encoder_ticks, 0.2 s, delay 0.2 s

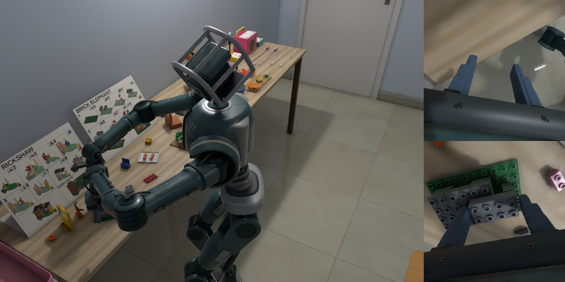R joints 75 7 -88 63 -104 83 -140, 531 -7 68, 1 0 -100, 28 -96 0, 70. L joints 93 46 -104 104 89 -79 -16, 448 204 130, -1 2 -100, -96 -27 0, 50. Torso joints 401. Base. Camera 36 1194 1194, 1 -81 -59, -100 0 -2
2901,2123,1044,2761,868,2992,460,70,3105,2571,861,3235,3058,1152,1863,50,401,0,0,2048

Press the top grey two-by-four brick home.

2922,2131,1053,2779,880,3013,466,70,3104,2571,860,3235,3058,1152,1863,50,401,0,0,2048
